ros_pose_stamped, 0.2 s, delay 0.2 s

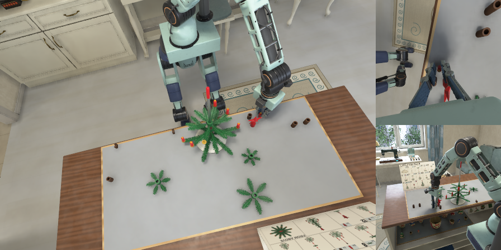R 476 242 42, -5 8 -100, 88 47 -1, 17. Camera 842 -82 849, -44 -1 -90, 23 97 -13
pose: {position: {x: 0.4759, y: 0.2417, z: 0.0418}, orientation: {x: -0.516, y: -0.855, z: -0.020, w: 0.043}}
gripper: {position: 0.0169}

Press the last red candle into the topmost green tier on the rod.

pose: {position: {x: 0.4760, y: 0.2417, z: 0.0419}, orientation: {x: -0.516, y: -0.855, z: -0.021, w: 0.042}}
gripper: {position: 0.0000}
